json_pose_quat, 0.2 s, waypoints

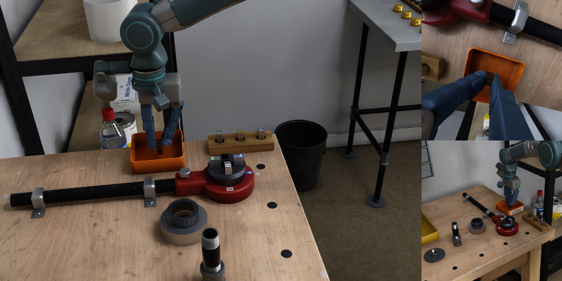R 722 -314 43, 3 0 -100, 97 -24 3, 11. Camera 862 514 594, -25 -79 -55, -94 33 -5
{"arm": {"position": [0.722, -0.314, 0.043], "rotation": [0.011, 0.788, 0.615, 0.010], "gripper": 0.011}}

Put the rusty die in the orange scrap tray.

{"arm": {"position": [0.723, -0.315, 0.031], "rotation": [0.012, 0.788, 0.615, 0.011], "gripper": 0.000}}
